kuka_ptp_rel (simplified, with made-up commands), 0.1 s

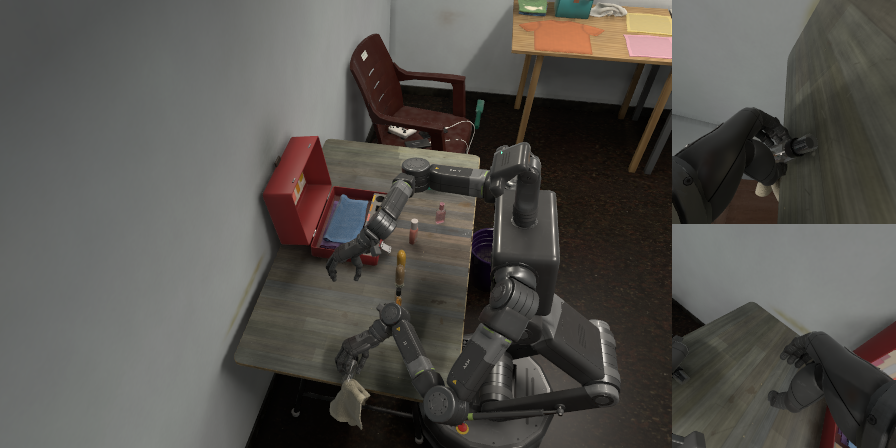R joints 90 13 -81 96 49 -75 76, 533 89 906, 0 20 -98, 98 19 4, 54, tips 15 13 124, 21 81 126, 4 81 125, -12 81 122, -28 83 109. L joints 38 45 -56 117 -6 -101 61, 470 309 743, 7 48 -88, -93 -29 -24, 25, tips -1 -28 122, 23 -63 124, 5 -72 127, -12 -74 122, -27 -64 109. Torso joints 214. Base. Camera 248 1167 2257, 19 -68 -71, -97 -23 -4

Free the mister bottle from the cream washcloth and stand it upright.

R: GRIP(53.4)
L: PTP_REL {A1 0.07, A2 0.02, A3 0.08, A4 0.15, A5 0.08, A6 -0.15, A7 -0.11}
L: GRIP(9.9)
